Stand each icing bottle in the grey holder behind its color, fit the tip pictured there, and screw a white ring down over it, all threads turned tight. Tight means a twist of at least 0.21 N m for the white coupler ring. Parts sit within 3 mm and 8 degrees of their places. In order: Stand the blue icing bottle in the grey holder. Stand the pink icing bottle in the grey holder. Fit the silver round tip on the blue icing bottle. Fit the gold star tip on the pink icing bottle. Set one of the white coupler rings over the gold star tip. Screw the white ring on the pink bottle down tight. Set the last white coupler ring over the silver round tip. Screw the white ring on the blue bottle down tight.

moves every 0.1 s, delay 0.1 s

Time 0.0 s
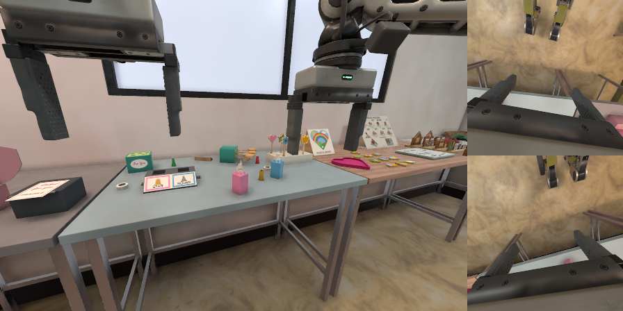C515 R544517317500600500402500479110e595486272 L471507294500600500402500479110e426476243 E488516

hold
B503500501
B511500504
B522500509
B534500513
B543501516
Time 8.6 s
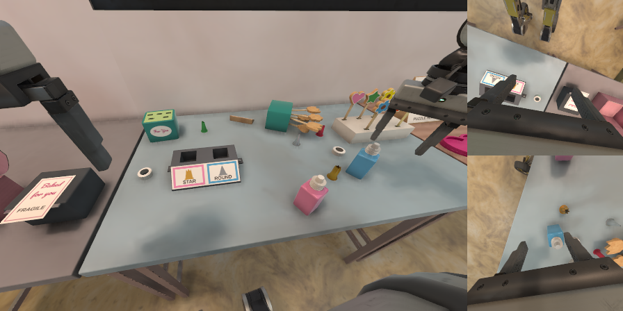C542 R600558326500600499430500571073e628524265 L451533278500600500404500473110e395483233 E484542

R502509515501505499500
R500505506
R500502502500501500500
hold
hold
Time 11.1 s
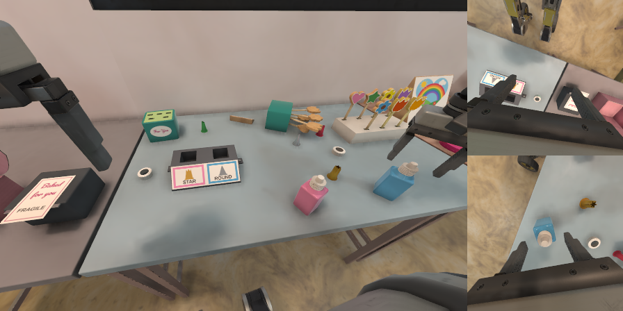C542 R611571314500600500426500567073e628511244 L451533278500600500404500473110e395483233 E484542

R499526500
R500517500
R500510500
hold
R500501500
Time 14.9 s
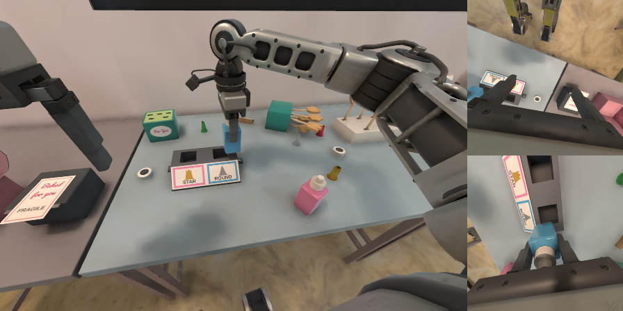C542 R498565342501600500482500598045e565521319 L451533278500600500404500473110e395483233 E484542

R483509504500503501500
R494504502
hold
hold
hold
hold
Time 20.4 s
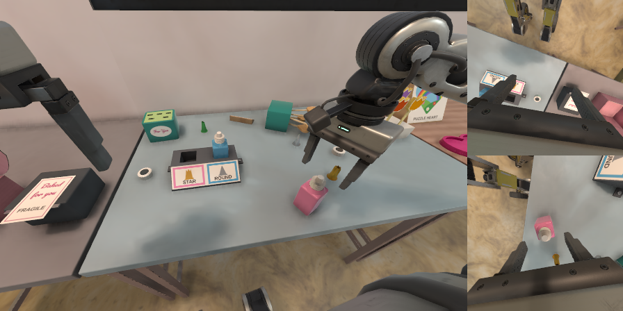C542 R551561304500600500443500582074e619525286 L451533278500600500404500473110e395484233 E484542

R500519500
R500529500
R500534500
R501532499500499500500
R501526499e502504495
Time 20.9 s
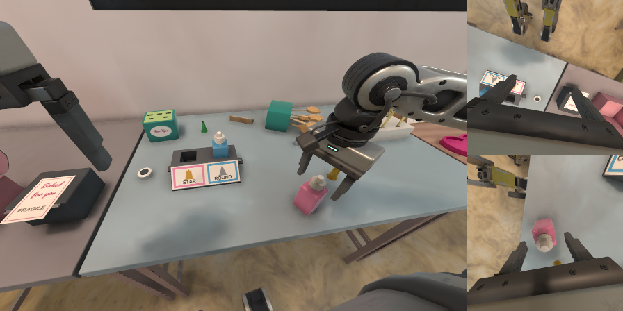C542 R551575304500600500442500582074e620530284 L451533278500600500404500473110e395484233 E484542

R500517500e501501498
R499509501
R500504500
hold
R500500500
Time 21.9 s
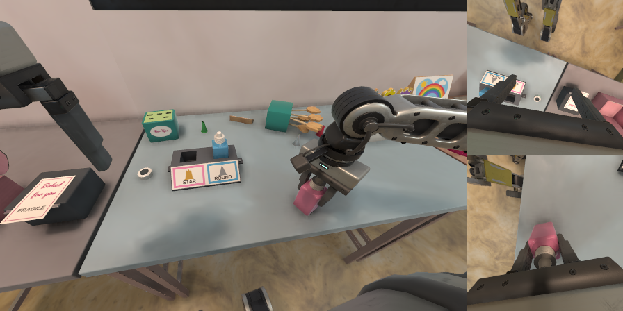C542 R551582304500600500442500581045e621530284 L451533278500600500404500473110e395484233 E484542

R500500500500500500495
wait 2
R498493500500501500500
R494486500
R481478500500503500500
R467473499500505500500
R457472501500506500500e463482542
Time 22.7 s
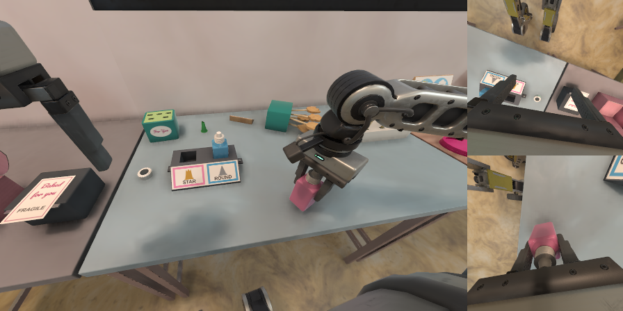C542 R543573304500600500446500584045e614527293 L451533278500600500404500473110e395484233 E484542

R453473502500506500500e456479541
R452475504500507500500e453480536
R451476506500507501500e451480529
R451478509500506501500
R451479512500506500500
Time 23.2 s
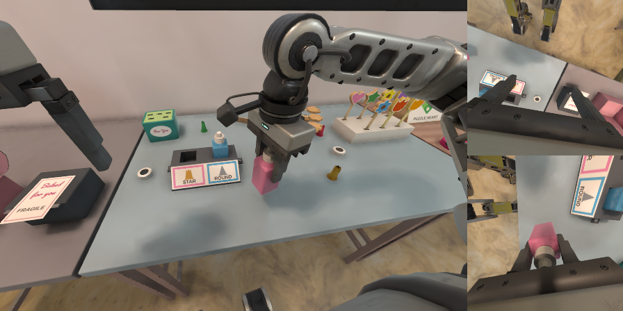C542 R517559307500600500457500590045e587516312 L451533278500600500404500473110e395483233 E484542

R452481517500506500500
R453483521501506501500
R454486525501507501500
R455489528500507500500
R457493532500506500500
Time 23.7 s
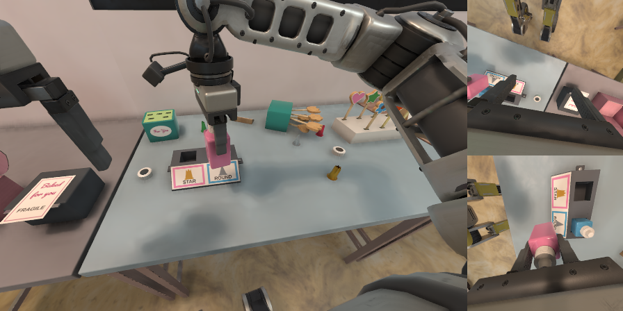C542 R490551319501600499469501595045e561510317 L451533278500600500404500473110e395483233 E484542

R459499535501506501500
R463508537501506501500
R467518537501506500500
R475529530501506500500
R483536521501506500500
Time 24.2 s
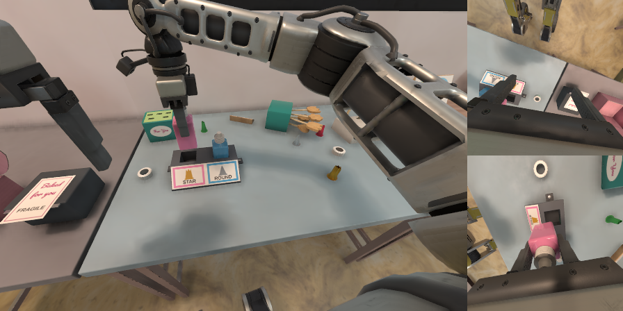C542 R471557337501600499480501598045e539514316 L451533278500600500404500473110e395483233 E484542

R492531512501504501500
R498521505501502501500
R501510502
hold
hold
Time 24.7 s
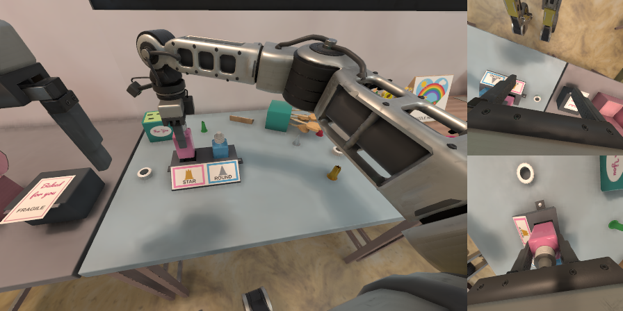C542 R469567340500600500485500599045e537519317 L451533278500600500404500473110e395483233 E484542

hold
R501504500
R501508500
R500510500
R500510500
R500512500
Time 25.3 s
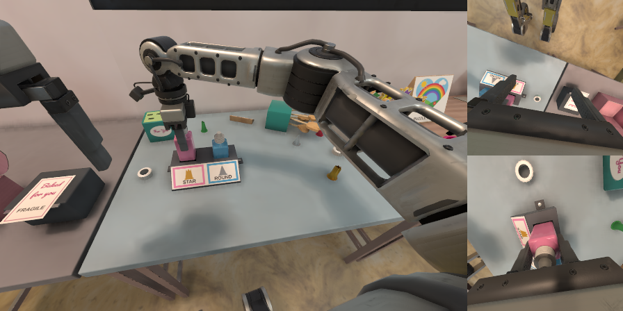C542 R469571340500600500484500599045e537521317 L451533278500600500404500473110e395484233 E484542

R500514500
R500515500
R500514500
R500510500
R500506500
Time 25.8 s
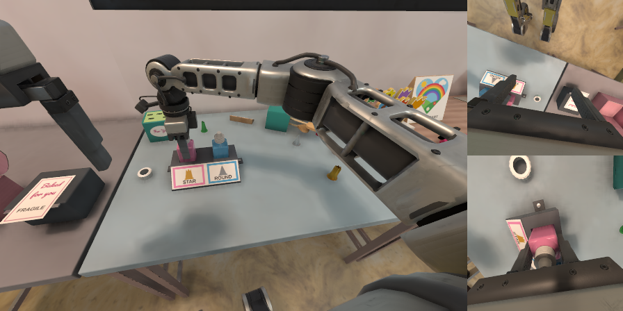C542 R469579340500600500484500599045e537525318 L451533278500600500404500473110e395484233 E484542

hold
R500501500
hold
hold
R500502500500500500529
hold
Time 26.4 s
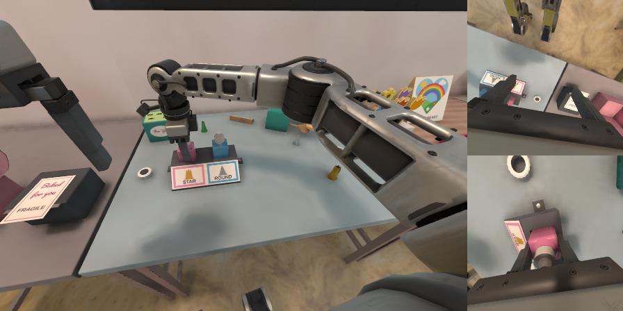C542 R469580340500600500485500599060e537525318 L451533278500600500404500473110e395484233 E484542

hold
hold
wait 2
R500492500
R501483500500501500500
R502469500500503500500
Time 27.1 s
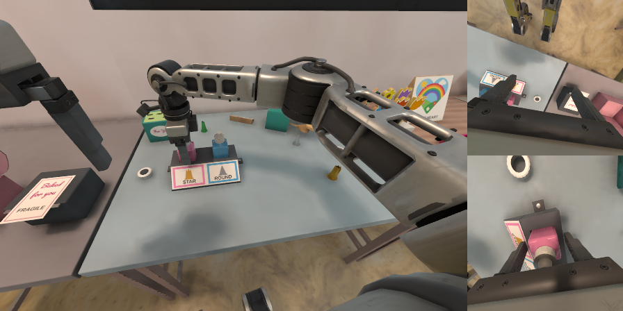C542 R469577340500600500485500599074e537523317 L451533278500600500404500473110e395484233 E484542

R505459502500506500473
R517458506500512500500
R532464511500517500500
R543474514499519500500e536484503
R549483515499519500500
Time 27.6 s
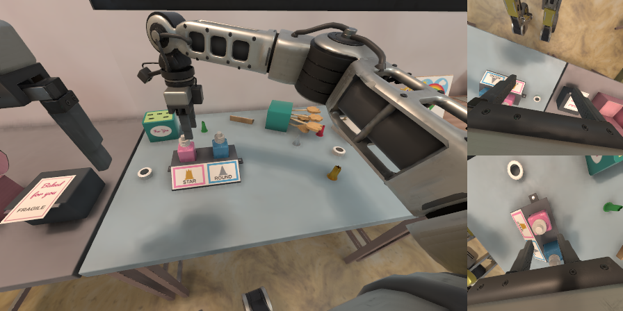C542 R479558343500600500506500600047e548513318 L451533278500600500404500473110e395483233 E484542

R551491515500519500500
R551497516500519499500
R552500517500518499500
R552502517500518500500
R552505516500519500500
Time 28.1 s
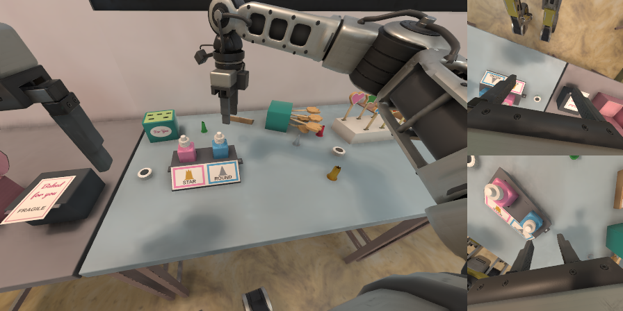C542 R508555352500600500541500591047e572513317 L451534278500600500404500473110e395484233 E484542

R551508516500519499500
R550510516500519499500
R550512516500519500500
R550514516500519500500
R550517516500519500500
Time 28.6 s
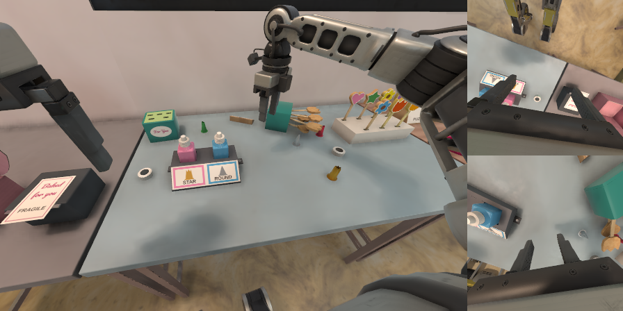C542 R536560361500600500571500570047e589518311 L451534279500600500404500473110e395484233 E484542

R548520516500518500500
R546523514500518500500e518507491
R540527513500518499500
R533529511500516499500
R520525506500512500500
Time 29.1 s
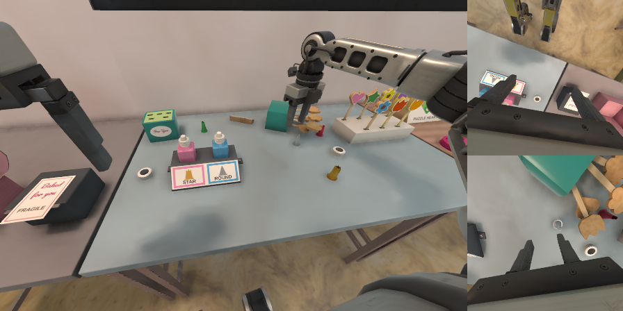C542 R561572369500600500591500541047e598523307 L451533278500600500404500473110e395484233 E484542

R509518502500507500500
R502509501501503500500
hold
R500500500500500500500
hold
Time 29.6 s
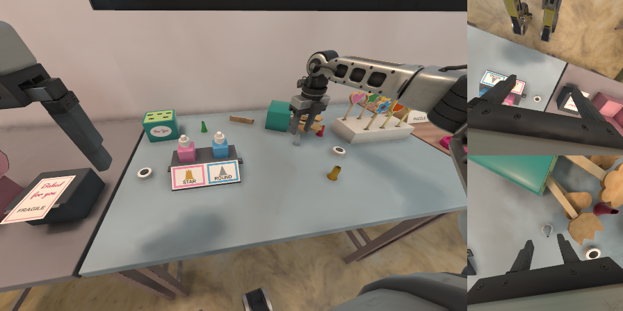C542 R565579370500600500595500532047e599525306 L451533278500600500404500473110e395484233 E484542

R500501500
R501508501
R503517503
R503524503
R502526502
R501521500
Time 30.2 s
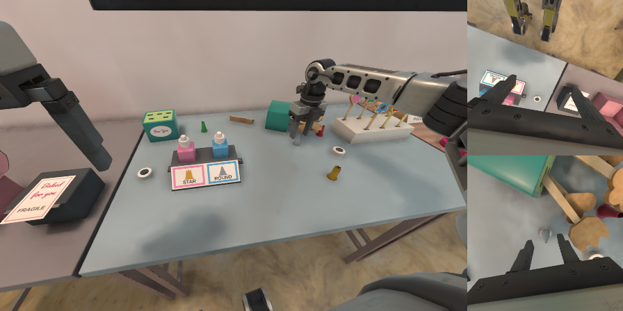C542 R566587371500600500595500532047e599529307 L451533278500600500404500473110e395484233 E484542

R500514500
R500507500
hold
hold
R500499500500500500470
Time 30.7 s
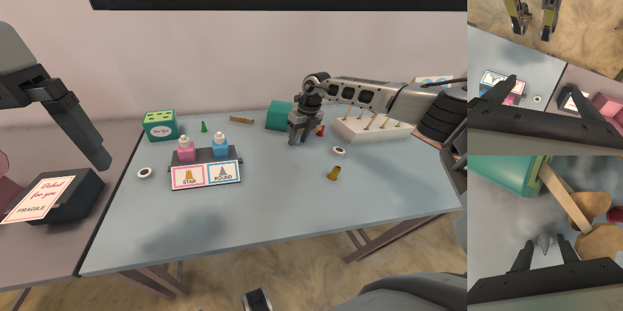C542 R566593371500600500595500532047e599530307 L451533278500600500404500473110e395484233 E484542

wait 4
R500500500500500500497
hold
hold
R498492499
R493483497
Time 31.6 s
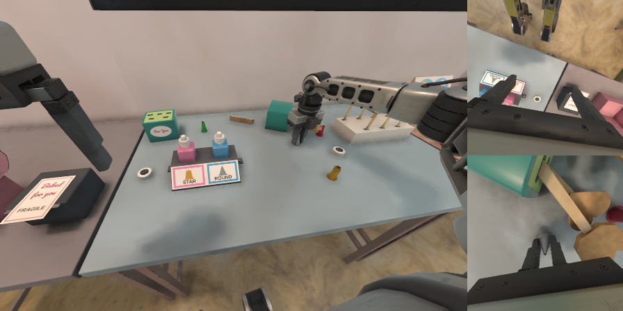C542 R566592371500600500595500532020e599530307 L451533278500600500404500473110e395484233 E484542

R480474493
R468468488
R461467485
R458469484
R456471484e483484508
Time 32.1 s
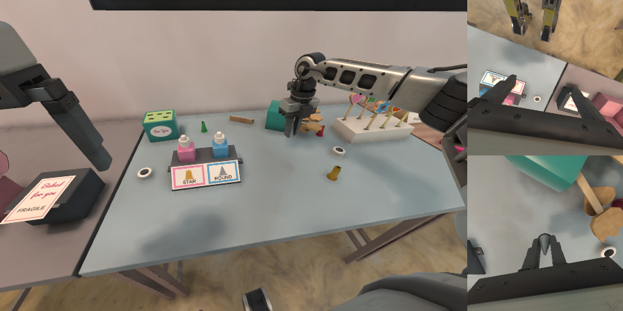C542 R551576365500600500595500532020e595524309 L451533279500600500404500473110e395484233 E484542

R456473484
R456474483
R455475483
R454476483
R453478483
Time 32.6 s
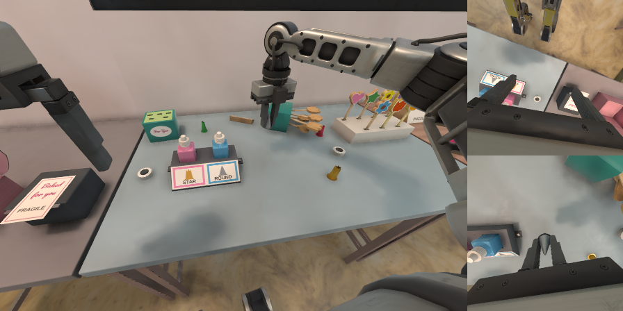C542 R526562356500600500595500532020e582516314 L451533278500600500404500473110e395484233 E484542

R453481482
R452484482
R452492482
R455501483
R470510489e478499502
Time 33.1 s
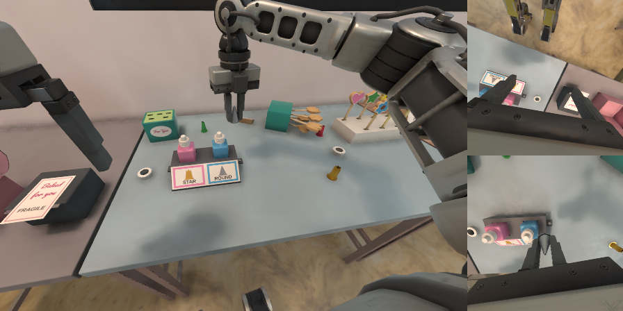C542 R500554346500600500595500532020e563511317 L451533278500600500404500473110e395484233 E484542

R487514495
R496510499
hold
R500500500
hold
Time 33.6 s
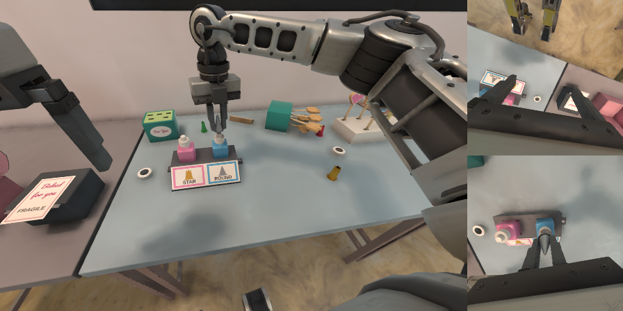C542 R494559344500600500595500532020e560512318 L451534278500600500404500473110e395484233 E484542

R501501500
R500505500
R500509500
R500510501
R500509501
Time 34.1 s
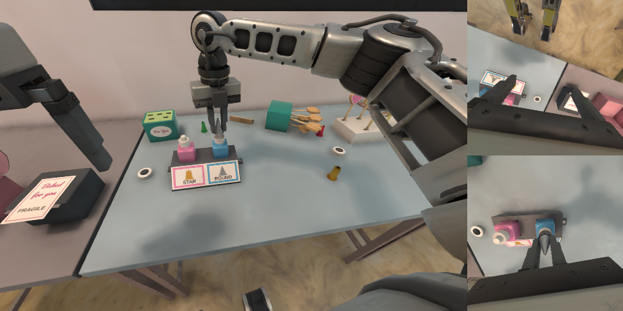C542 R494562344500600500595500532020e561514318 L451534278500600500404500473110e395484233 E484542

R500508500
R500506499
R500503500
hold
R500501500
hold
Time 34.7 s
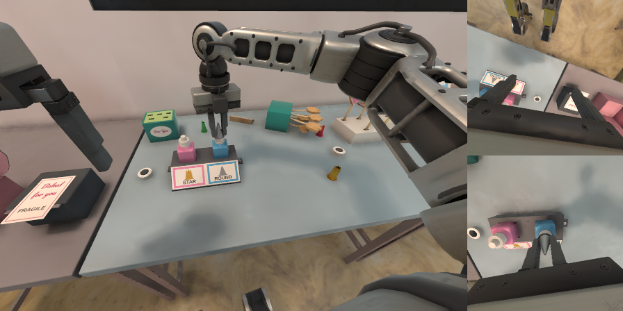C542 R494564344500600500595500532020e561515319 L451534279500600500404500473110e395484233 E484542

R500501500500500500527
hold
hold
hold
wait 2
R500489500
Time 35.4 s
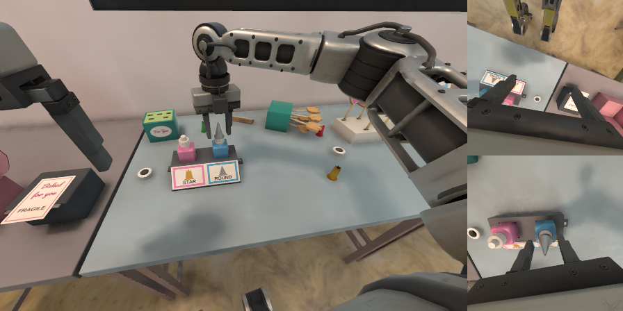C542 R494564344500600500595500532047e561515319 L451534278500600500404500473110e395484233 E484542

R502476500
R511466498
R523463496
R537473493
R548488492
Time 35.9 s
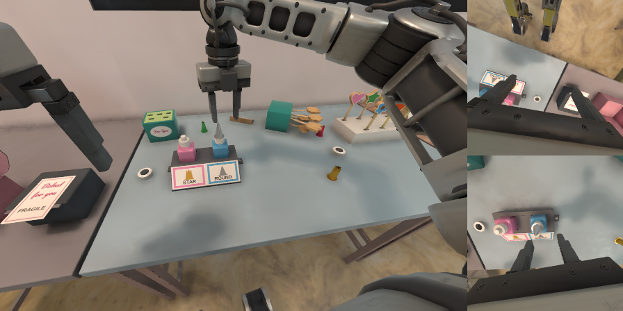C542 R503549342500600500595500532047e569509316 L451534279500600500404500473110e395484233 E484542

R553501491
R553508491
R552513491
R551515491
R551517491
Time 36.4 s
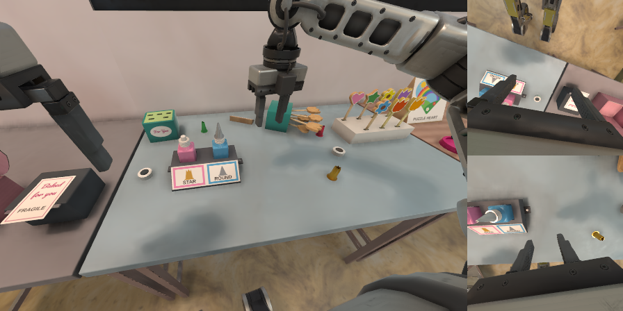C542 R532553337499600500595501532047e596515307 L451534278500600500404500473110e395484233 E484542

R550519492e540512472
R550521492e537515470
R549522492e534516468
R549523492e531516466
R547524492
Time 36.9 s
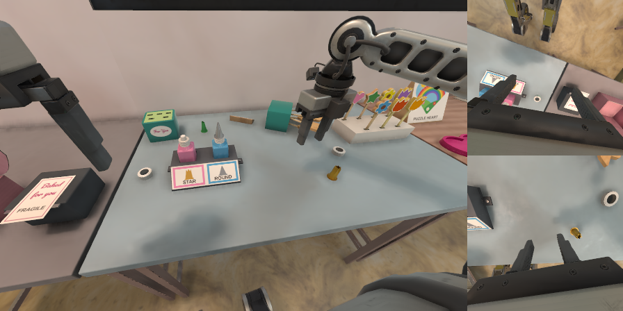C542 R560565332499600500595500532047e617523289 L451533278500600500404500473110e395484233 E484542

R546527492
R543528492
R533524494
R520519497
R509511499
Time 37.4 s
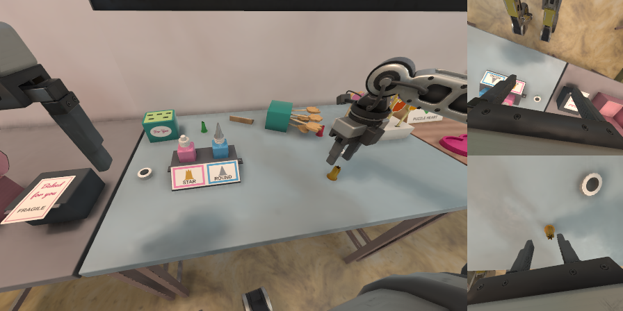C542 R580578329499600500595501532047e626530273 L451533278500600500404500473110e394484233 E484542

hold
hold
hold
hold
R501508500
R502517500
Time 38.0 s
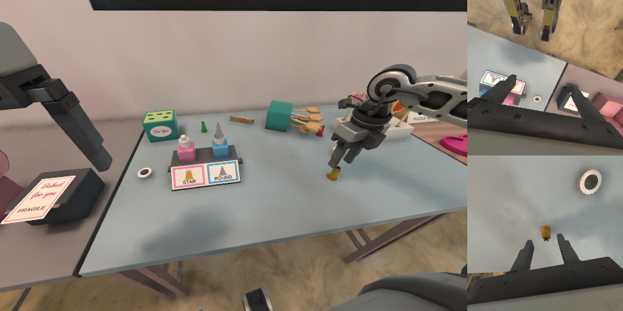C542 R581581328500600500595500532047e626530273 L451533278500600500404500473110e395484233 E484542

R501524499
R500526499
R501522500
R501514500
R500506500
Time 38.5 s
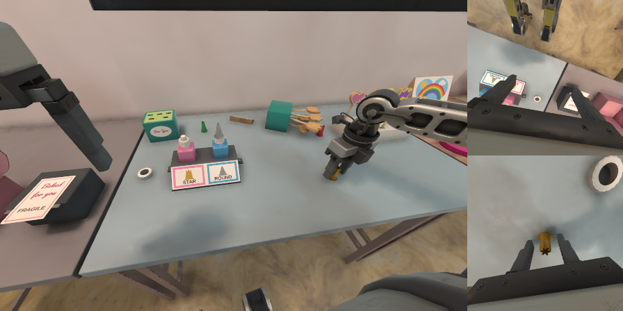C542 R581592328500600500595500532047e626531272 L451533278500600500404500473110e395484233 E484542

hold
hold
R500500500500500500470
hold
hold
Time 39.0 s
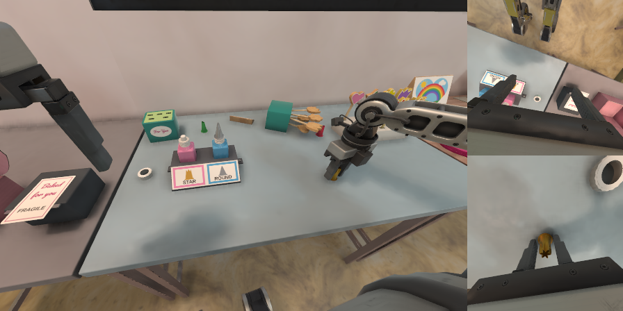C542 R581593328500600500595500532021e626531272 L451533278500600500404500473110e395484233 E484542

hold
hold
R500500500500500500495
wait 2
R499493500
R496485500
R485476501
R473469503
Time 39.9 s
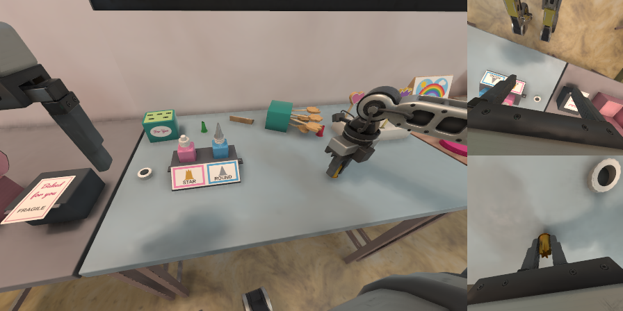C542 R578586328500600500595500532021e625531274 L451533279500600500404500473110e394484233 E484542

R464467504
R459468504
R455469505e478483534
R454471505
R453472505
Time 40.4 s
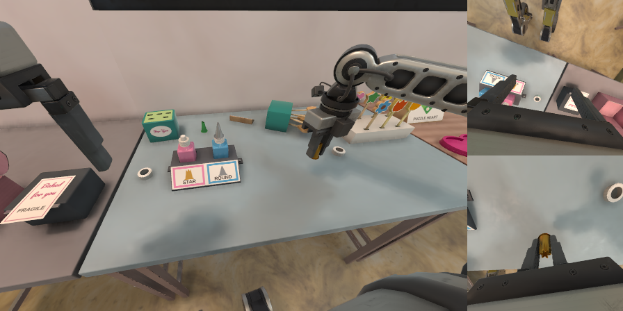C542 R555568331500600500595500532021e615523291 L451533278500600500404500473110e395483233 E484542

R452474504
R452475504
R452476505
R451478505
R450479505e457481520
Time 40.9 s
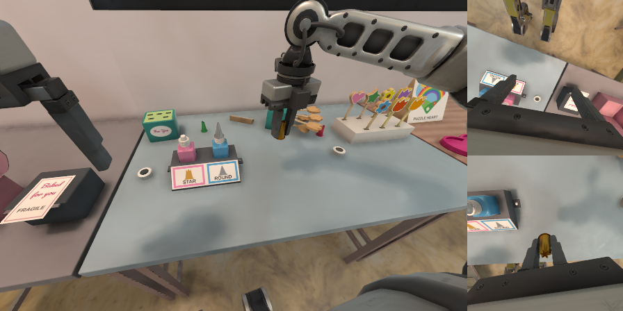C542 R529555334500600499595500532021e594514308 L451533278500600500404500473110e395483233 E484542

R449481505
R449482505
R449484505
R448486505
R447490505
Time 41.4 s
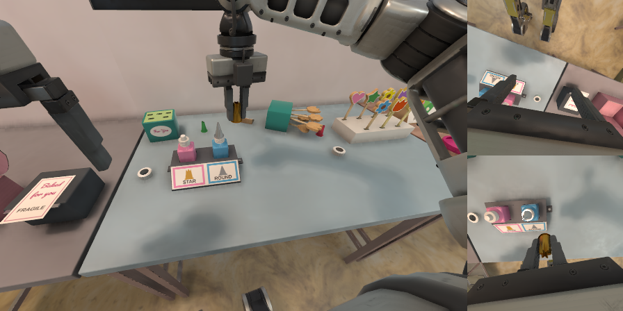C542 R500545336500600499595500532021e567506315 L451533278500600500404500473110e395483233 E484542

R446495505
R447503506
R450512506
R460524505
R472533503
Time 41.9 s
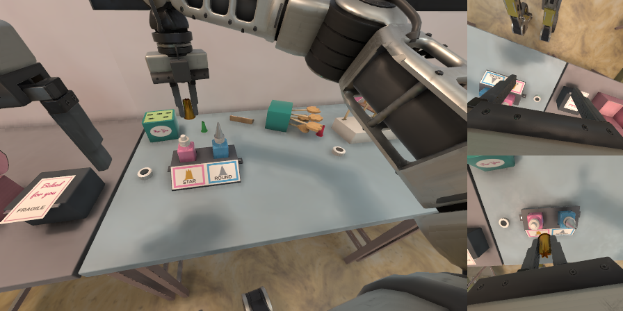C542 R473549339500600499595500532021e539507314 L451533279500600500404500473110e395483233 E484542

R486529502
R496520501
R500510501
hold
hold
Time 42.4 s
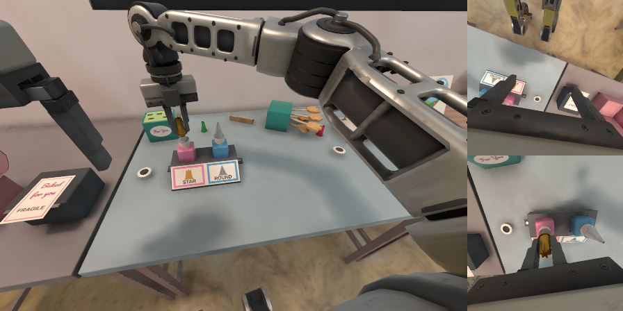C542 R469558340500600500595500532021e536512315 L451533278500600500404500473110e395483233 E484542

hold
R500505500
R500509500
R500511500
R500510500
R500508500
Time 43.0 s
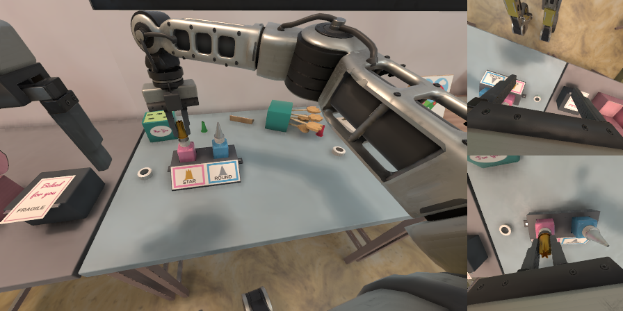C542 R469562340500600500595500532021e536514316 L451533278500600500404500473110e395484233 E484542

R500506500
hold
hold
R500501500500500500526
hold
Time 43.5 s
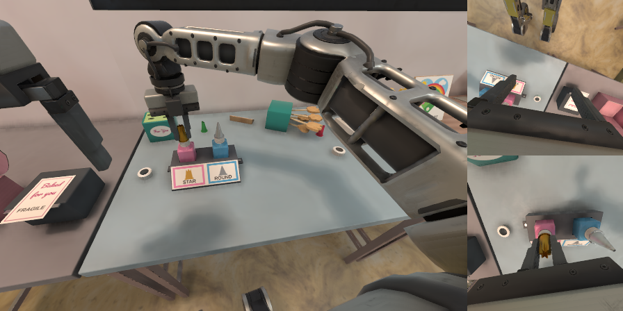C542 R469564340500600500595500532021e536515316 L451533279500600500404500473110e395484233 E484542

hold
hold
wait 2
R500492500 L498504505500498500460
R500483500 L496509511500494500460
R501470501 L494517520500489500460
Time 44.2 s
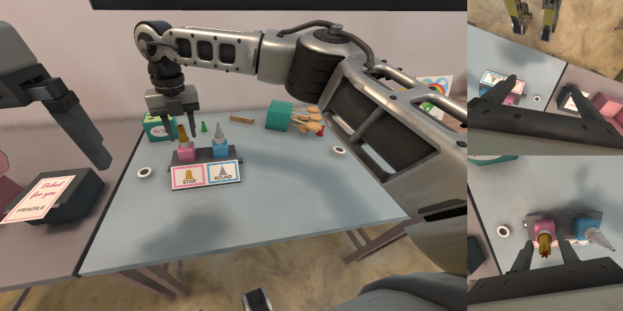C542 R469562340500600500595500532047e536513315 L450534280500600500404500471089e395484235 E484542

R507461501 L492524529500484500488
R525466503 L489530535500481500500
R543477505 L488533539500479500500e506505522
R552486506 L488534541500478500500
R554490506 L488535541501478500500
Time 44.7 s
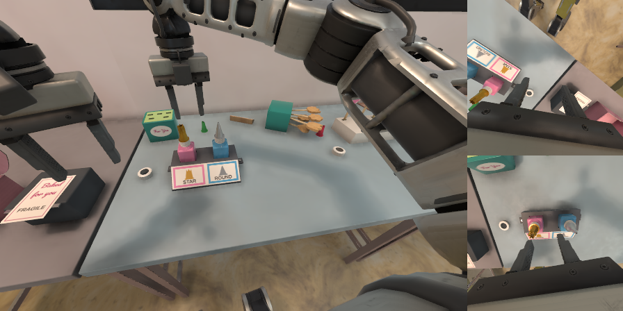C542 R482546341500600500595500532047e551506316 L445549298500600499420500440062e397487246 E484542

R553493506e548496499 L487536540501477500500
R553495506 L487536540501477500500e507517529
R554497506 L488536539501478500500e506523529
R554499506 L489537538501478500500
R551502505 L490535534501480500500e507525526
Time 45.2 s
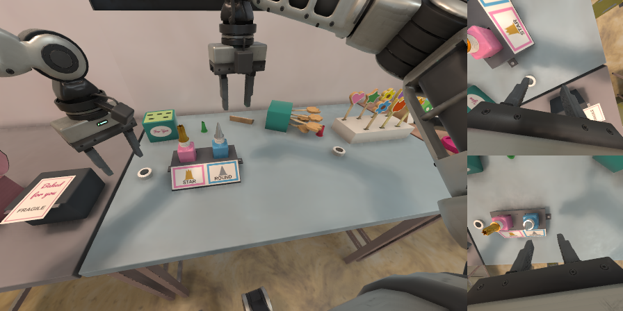C542 R512543344499600500595500532047e577507313 L438570320500600500452500412062e402498262 E484542

R546505505 L492531528500483500500e505527522
R532508504 L494524518501487500500
R518508502 L497516509501492501500
R507505500 L499507504
L500502501500499500500
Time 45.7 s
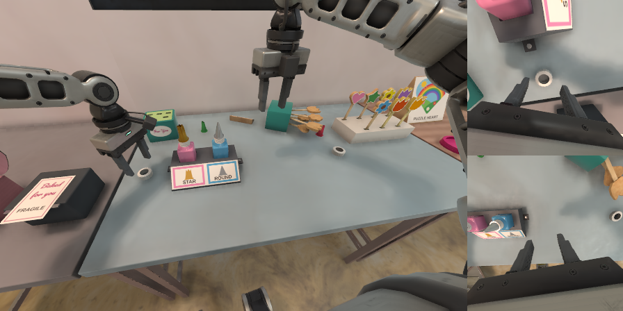C542 R530546346500600500595500532047e590510309 L435583330500600500475500403062e404506269 E484542

hold
hold
hold
L500506501
L500514501
